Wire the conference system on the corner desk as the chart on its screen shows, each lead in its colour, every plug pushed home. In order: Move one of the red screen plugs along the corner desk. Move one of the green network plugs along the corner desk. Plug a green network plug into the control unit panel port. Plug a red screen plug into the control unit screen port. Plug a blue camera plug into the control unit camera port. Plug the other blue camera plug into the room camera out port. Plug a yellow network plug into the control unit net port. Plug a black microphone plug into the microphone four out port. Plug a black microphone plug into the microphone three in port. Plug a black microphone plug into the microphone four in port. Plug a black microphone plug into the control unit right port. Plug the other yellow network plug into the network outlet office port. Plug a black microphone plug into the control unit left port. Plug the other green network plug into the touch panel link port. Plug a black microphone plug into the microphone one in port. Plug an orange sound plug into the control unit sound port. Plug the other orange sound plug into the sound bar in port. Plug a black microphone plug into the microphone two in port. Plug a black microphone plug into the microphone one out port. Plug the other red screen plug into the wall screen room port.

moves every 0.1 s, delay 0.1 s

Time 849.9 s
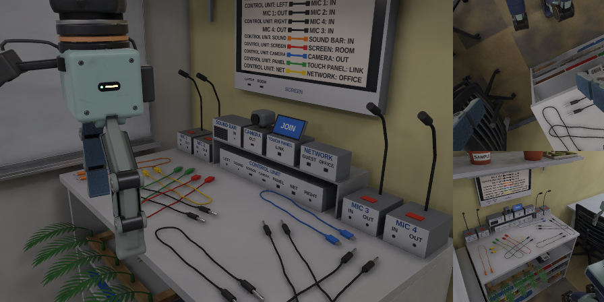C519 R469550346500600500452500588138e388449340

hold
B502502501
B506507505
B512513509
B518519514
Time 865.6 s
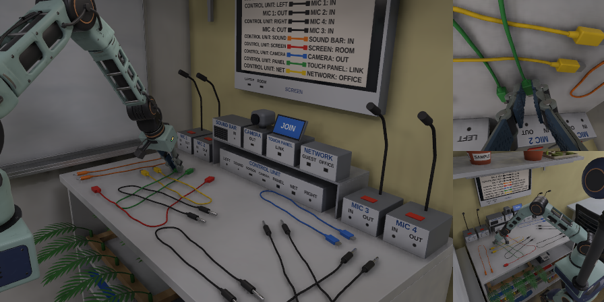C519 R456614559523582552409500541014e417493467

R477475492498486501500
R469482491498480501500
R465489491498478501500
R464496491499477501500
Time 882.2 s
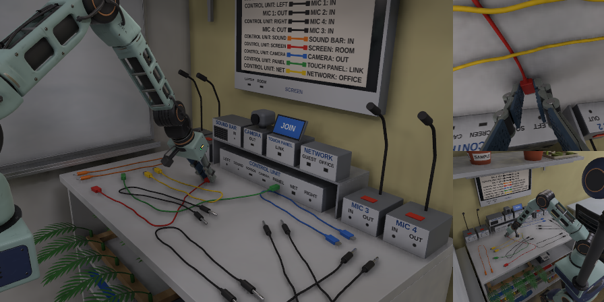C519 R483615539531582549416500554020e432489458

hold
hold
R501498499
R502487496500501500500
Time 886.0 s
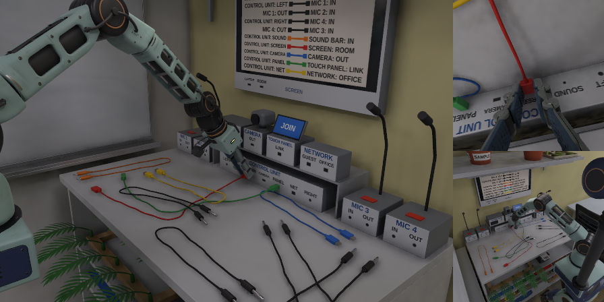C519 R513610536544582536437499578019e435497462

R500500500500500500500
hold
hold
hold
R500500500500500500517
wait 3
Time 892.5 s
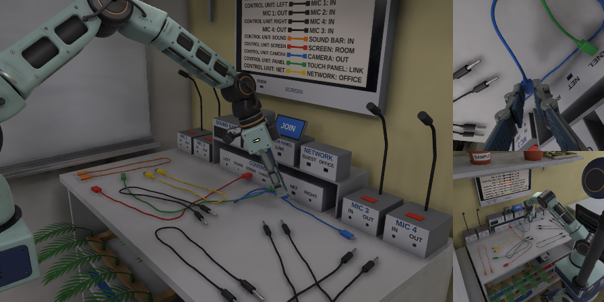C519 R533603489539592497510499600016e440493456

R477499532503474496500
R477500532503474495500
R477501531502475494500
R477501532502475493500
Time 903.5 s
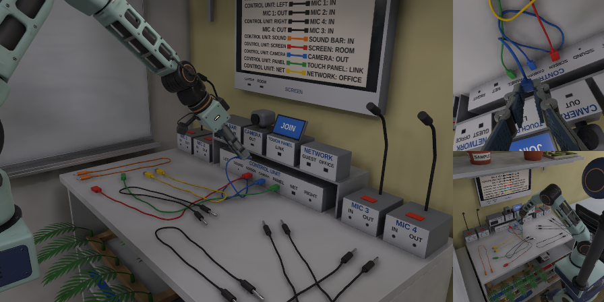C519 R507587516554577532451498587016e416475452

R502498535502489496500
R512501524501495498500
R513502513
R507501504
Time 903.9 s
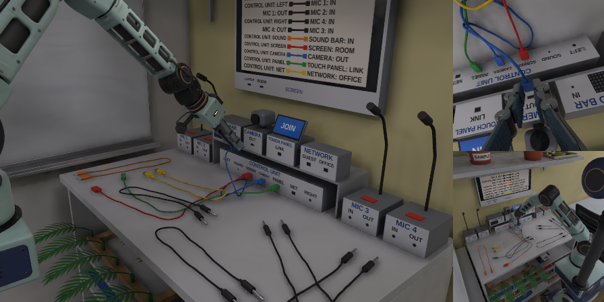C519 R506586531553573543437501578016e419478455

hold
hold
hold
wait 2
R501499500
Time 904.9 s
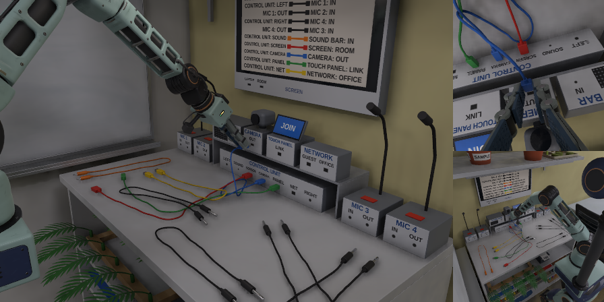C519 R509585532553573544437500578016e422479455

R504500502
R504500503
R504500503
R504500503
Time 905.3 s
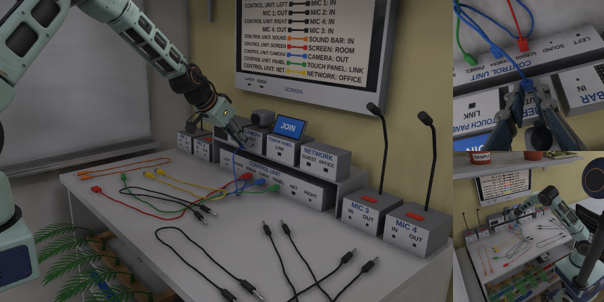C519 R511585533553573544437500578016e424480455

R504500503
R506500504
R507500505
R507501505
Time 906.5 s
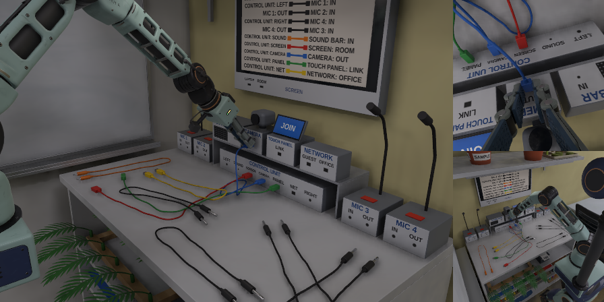C519 R513586535553573543437500577016e426482455

hold
hold
R500500500
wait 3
R500500500500500500520
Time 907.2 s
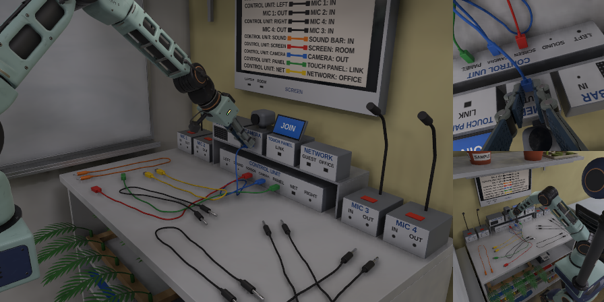C519 R513586535553573543437500577016e426482455

hold
hold
hold
R499499499
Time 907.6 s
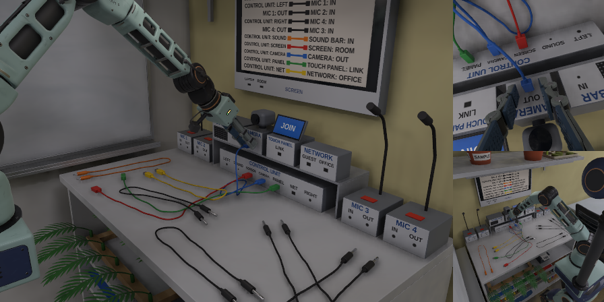C519 R513586535553573543437500577036e426482455

R493490494
R484480489500498500500
R472481490496492501500
R464490494490485502500
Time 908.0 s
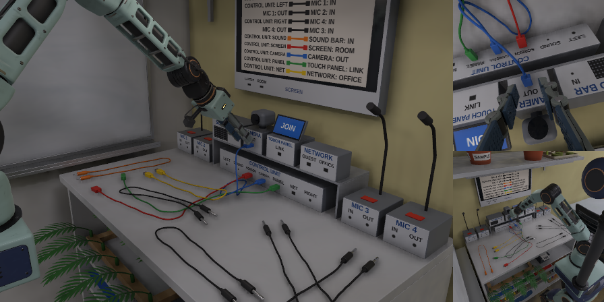C519 R508580532552573545435500576036e423477452

R463501500488481503500
R465508505488478504500
R467512508490477504500
R468512509491477504500
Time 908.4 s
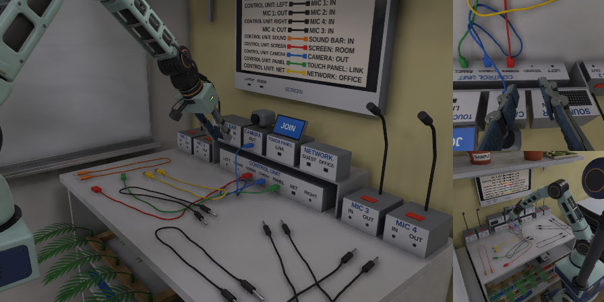C519 R492580532536582544415508553036e428471442

R467513509492475504500
R469513509494475504500
R469513508496476505500
R468513508497475505500
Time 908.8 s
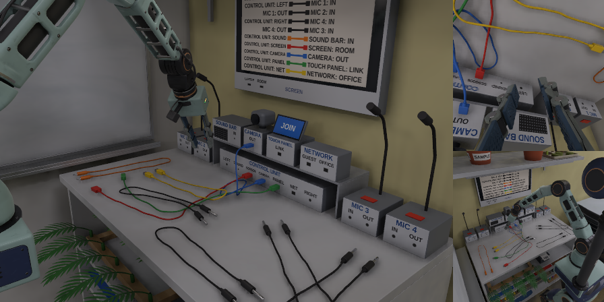C519 R478586536515588544402508518036e439474438

R468514508498475504500
R468514509499475504500
R468514509501475504500
R468514508502475504500
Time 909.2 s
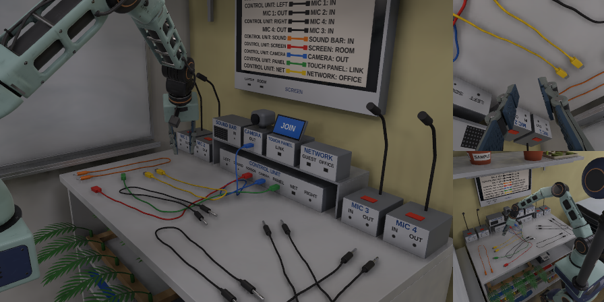C519 R463591539493590544402502480036e450482436

R469514508503476504500
R468514508505476504500
R470513508506477504500
R473512507506479504500
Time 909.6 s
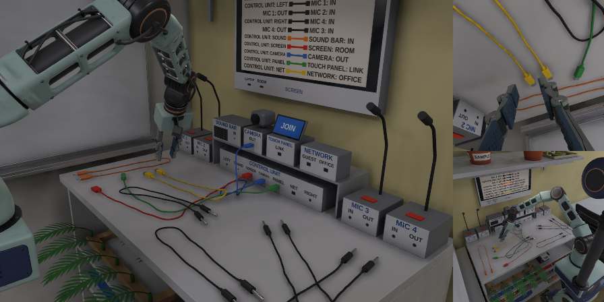C519 R449597543472586542416500446036e461493436

R478510506505484504500
R485507504504489503500
R493503502503495501500
hold
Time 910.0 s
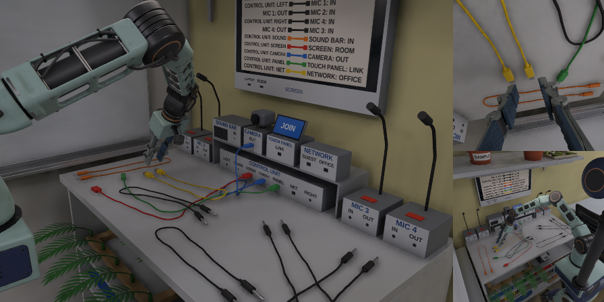C519 R441601545460582541430501429036e467505438

hold
R494512504499499501500
R488524507499498501500
R490528507
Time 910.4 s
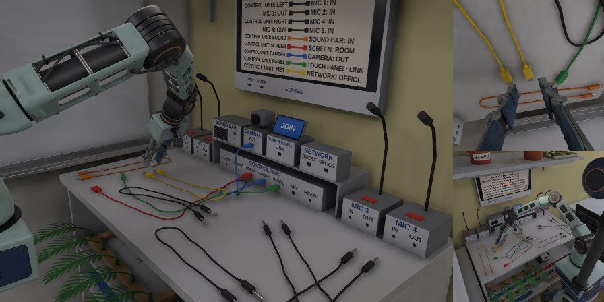C519 R439604546458582540431500428036e467507439

R495523503
R499516501500500500500
R499510500
R500504500
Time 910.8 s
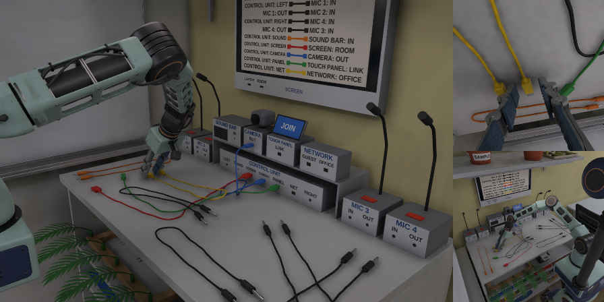C519 R437613548458582539431499427036e467514443

hold
R500501500
hold
R500501500500500500490
R500501500500500500490
R500501500499500500466
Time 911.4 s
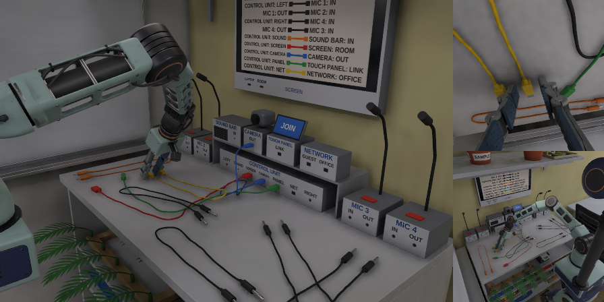C519 R437614548458582539432500427034e467514443

hold
hold
hold
R500498500
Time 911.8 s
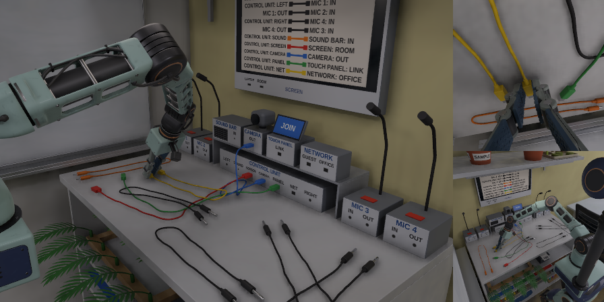C519 R437614547458582539432499427014e467514443

R501486499
R504470497500501500500
R511457493499504499500
R519451489497507499500
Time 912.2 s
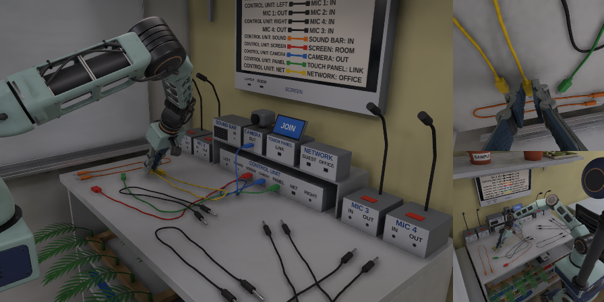C519 R438608547458582539431499428014e466510442

R526452484495511499500
R533457480494515499500
R539470476493519498500
R544482474492522497500
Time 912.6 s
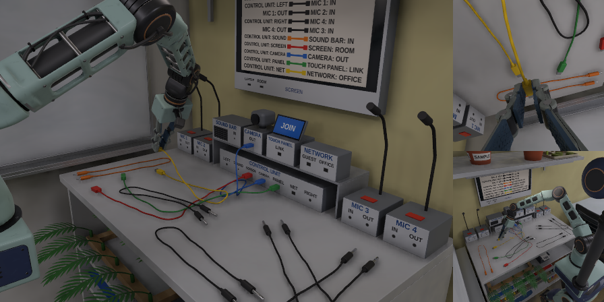C519 R449587540467585540420497440014e463493432

R545492474493524497500
R544497473494525497500
R544499473496526496500
R544499474497526496500
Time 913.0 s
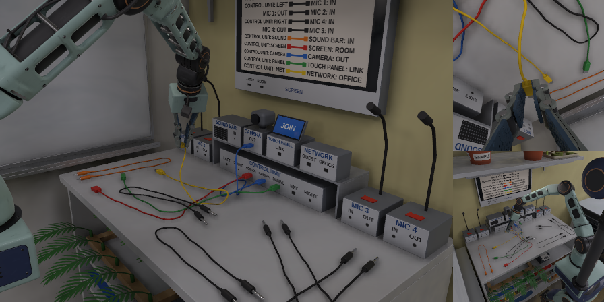C519 R468583529485590540404496472014e457481425

R543499474498525496500
R544500473500526496500
R543500474501525496500
R543500473502525496500
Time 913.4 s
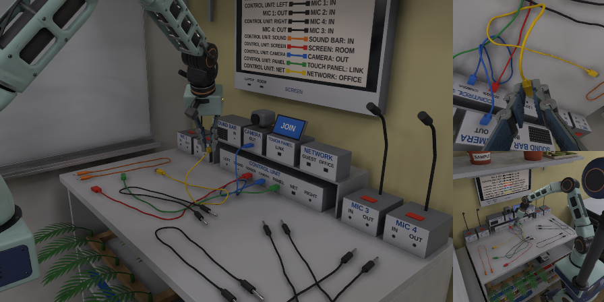C519 R488583517506591540401501512014e450473422

R544500473504526496500
R543502474505525496500
R543509474506524496500
R543517475507523495500
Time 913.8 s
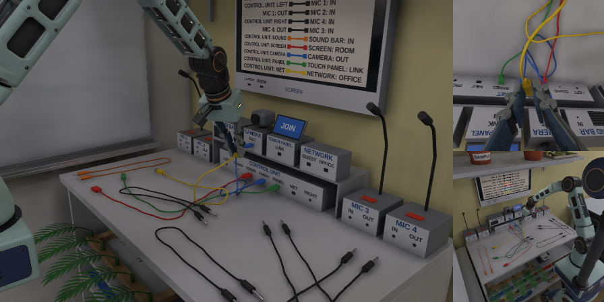C519 R507583506526588539413504549014e446470422

R539529477506519496500
R534541481506515497500
R529545489505511497500
R525544496503507498500
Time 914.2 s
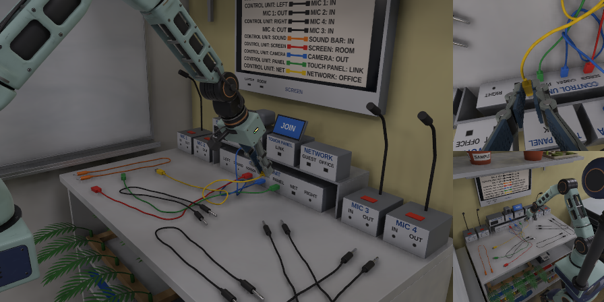C519 R525595496541583538431501573014e450475428

R519534504501504499500
R513524507
R506511506
hold
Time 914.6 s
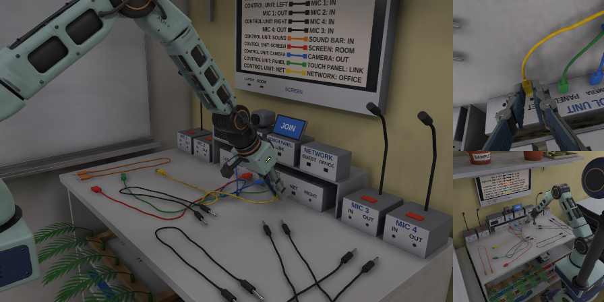C519 R534610496545581537437500578014e457487435

hold
hold
hold
R502500501
R504500501499500502500
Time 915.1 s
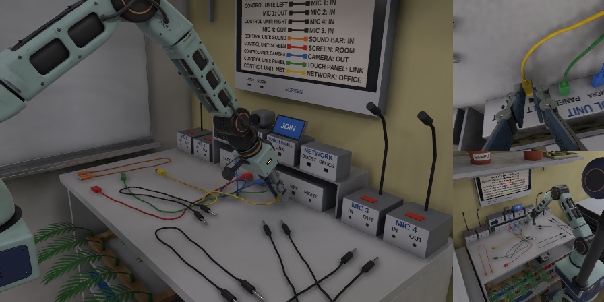C519 R534611497545581537437500578014e457488435

R505500502
R505499503
R504500503
R504500503
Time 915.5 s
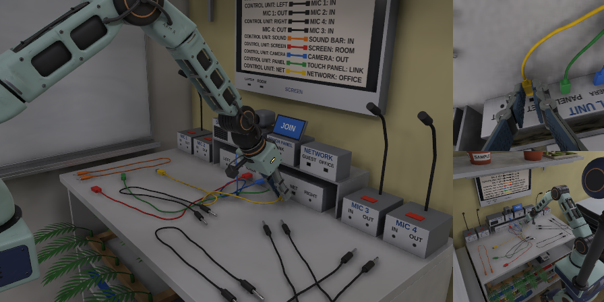C519 R536611498544582536437500578014e458489435

R504500503
R505500503
R505500503
R504500503
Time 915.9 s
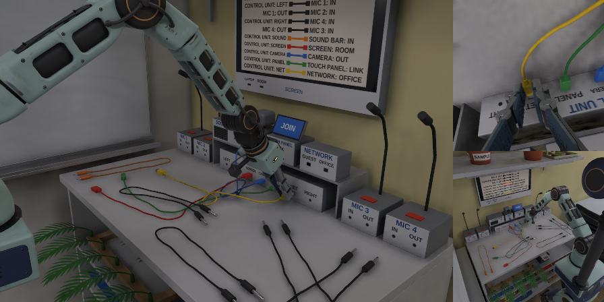C519 R538611499544582536437500578014e459491435

R505500504
R506500505
R506500505
R507500506
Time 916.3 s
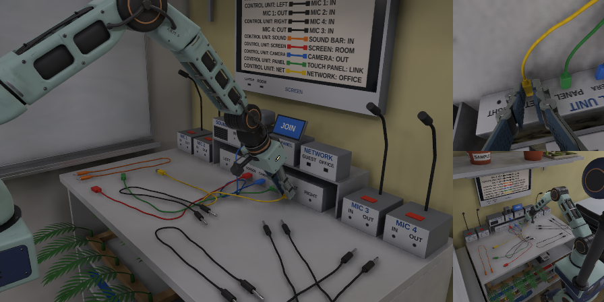C519 R539610500544583535437500578014e460492435

R508500507
R509500507
R509500507
R511500508
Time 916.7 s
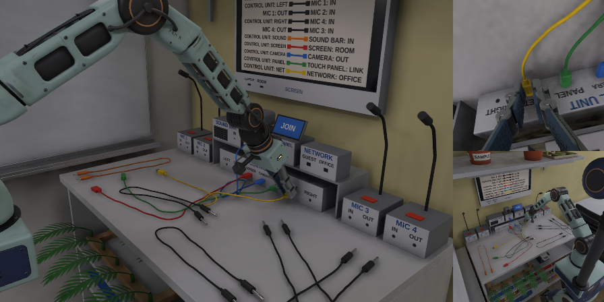C519 R540610501543583535437500578014e461493436

R501501501501500499500
hold
hold
hold
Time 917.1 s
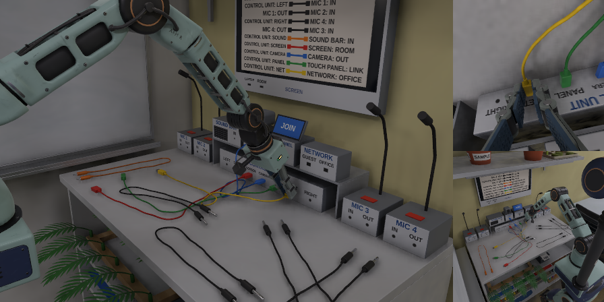C519 R540611501543583535437500578014e461493435

hold
hold
R500500500500500500500
hold
hold
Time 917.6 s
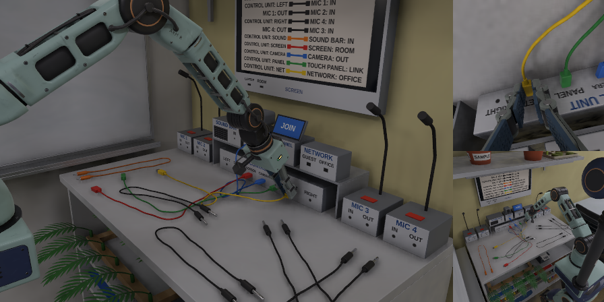C519 R540611501543583535437500578014e461493435

hold
R500501500500500500522
hold
hold
hold
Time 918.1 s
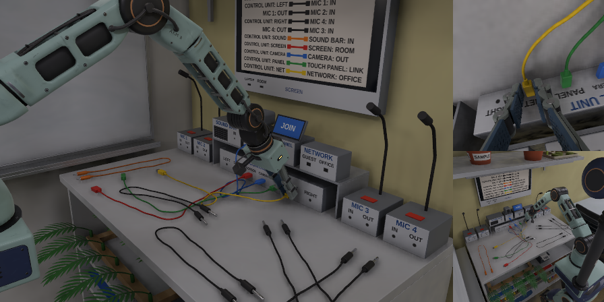C519 R540611501543583535437500578026e461493435

hold
hold
R498495498501500499500
R492483492
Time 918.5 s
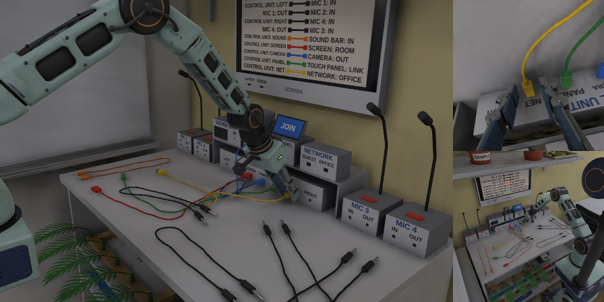C519 R540611501543583535437500578036e461493435

R491474481
R498475464500499500500
R509483449500498500500
R518492442500498500500
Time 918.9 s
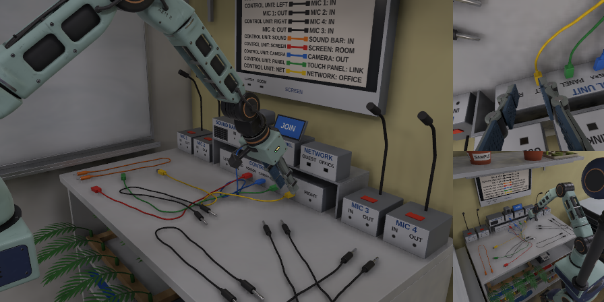C519 R538601490544582536436500577036e458483428

R522499441500497500500
R523502441
R524502441500498500500
R523502444501497500500
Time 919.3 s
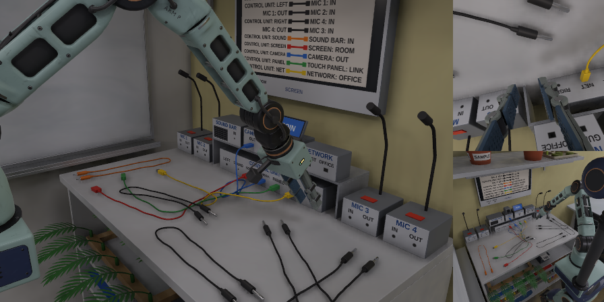C519 R548600464543582538434500575036e465482403

R524503442501497500500
R525502441500497500500
R522501445
R521502446501498500500
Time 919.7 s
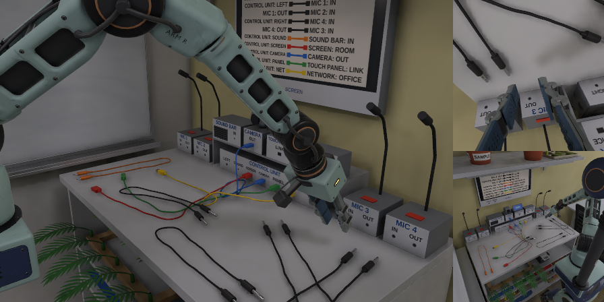C519 R559600439542582540430500572036e470489378

R519502452501498500500
R515502464
R509501478500499499500
R503500491
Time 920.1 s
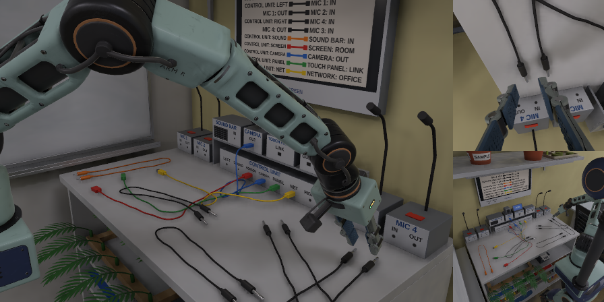C519 R567601421541581542429500570036e471498361

R501500498
hold
hold
R504512506499500501500
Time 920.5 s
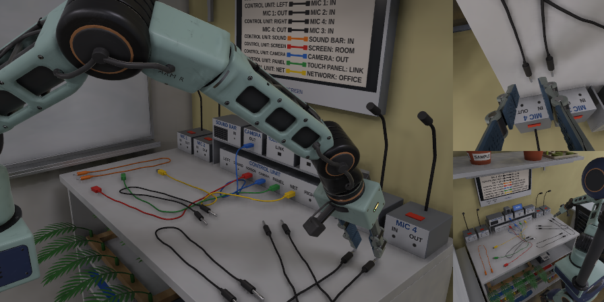C519 R567601420541581542428500570036e470499359

R508524511
R507529511499500501500
R504524504
R501517501500500500500
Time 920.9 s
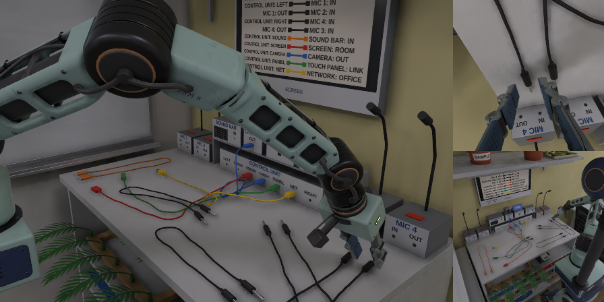C519 R570611423540582541428500570036e475505363

R500510500
R500504500
hold
hold
R500502500500500500464
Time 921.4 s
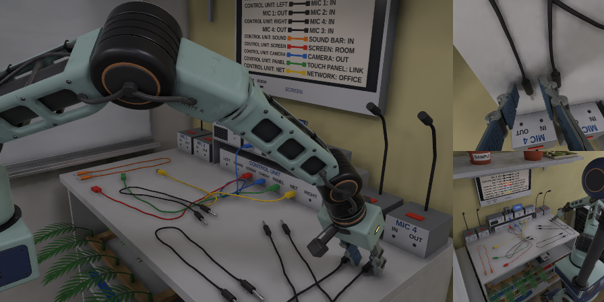C519 R570614423540582541428500570036e476508363

hold
hold
hold
hold
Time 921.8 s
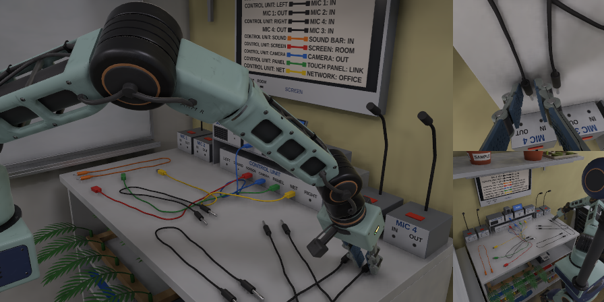C519 R570614423540582542428499570015e476508363

hold
R500495499
R500484498
R508476499500503500500
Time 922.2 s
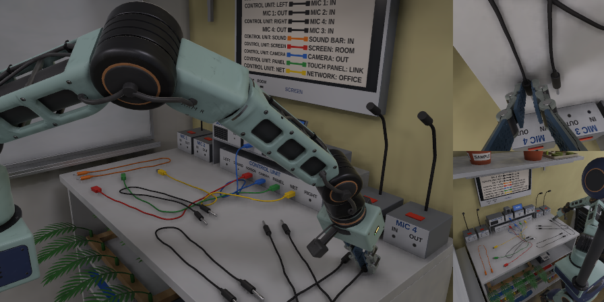C519 R570614423540582541428500570013e476508363

R523476501499507500500
R532488505499508500500
R533502509500507500500
R526513509
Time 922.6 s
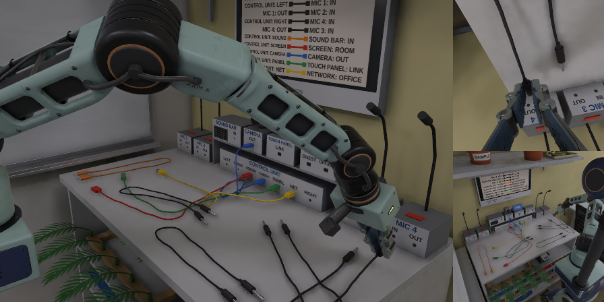C519 R578605424542582537434500575013e477505369

R517515508500502499500
R508510506
R502504503
R500501500
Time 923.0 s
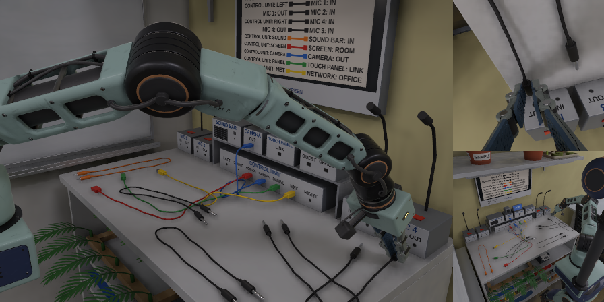C519 R586610427544582536437500578013e482513376

hold
hold
R501500500
R503500501
R505500502
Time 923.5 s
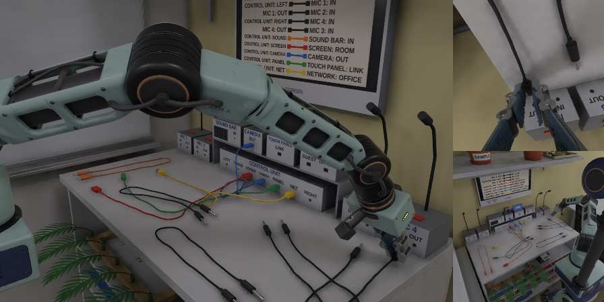C519 R587611427544582536437500578013e482514376

R506499502501500499500
R505499503
R505499504
R505500505
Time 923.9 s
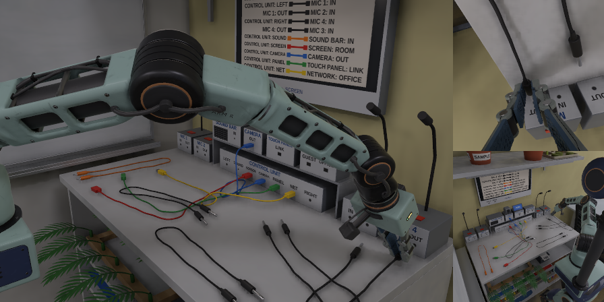C519 R589610428545582537437500578013e483516377

R504501504
R504500503
R504500503
R505500504
